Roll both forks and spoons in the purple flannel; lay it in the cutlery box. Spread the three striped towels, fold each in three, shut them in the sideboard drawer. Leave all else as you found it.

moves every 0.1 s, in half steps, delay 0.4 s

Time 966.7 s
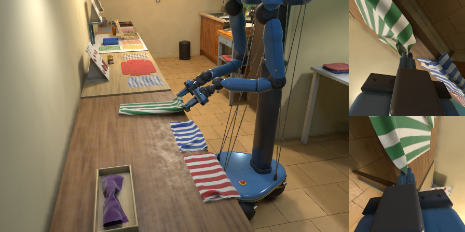C525 R503679706417553483448415490005e619629756 L515673646420559495544553428003e640630631

R502486501 L501494496534500498500
R501488498 L501494496536500499500
R500486500 L501492496534500501500
R502488501 L501494496533500500500
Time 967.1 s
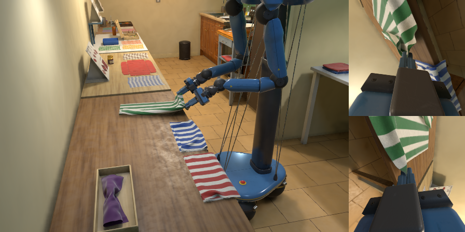C525 R504675707417553483448415490005e620628756 L515671645417556505545572447003e643629633

R502490501 L500494493528500499500
R500490500 L502494491521502498500
R499492502 L502496491513502500500
R499494504 L503498490
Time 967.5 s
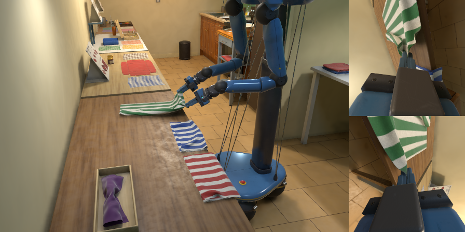C525 R504672707417553483448415490005e621628757 L516669644418553521546584470003e643629639

R499494504 L503498490503500500500
R499496504 L502498491504502498500
R499498504 L500500493
R500498503 L502502494
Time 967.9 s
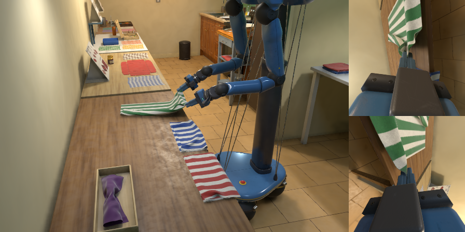C525 R504670707417553483448415490005e621628757 L516668643418550529546587481003e641629641

hold
R502500501502500501500
hold
L500498500
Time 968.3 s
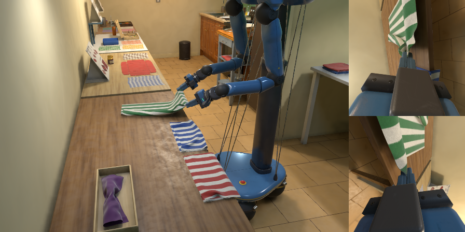C525 R504670708417553483448415490004e622628757 L516668641419550531547587482003e640629642

R499500502
hold
hold
hold
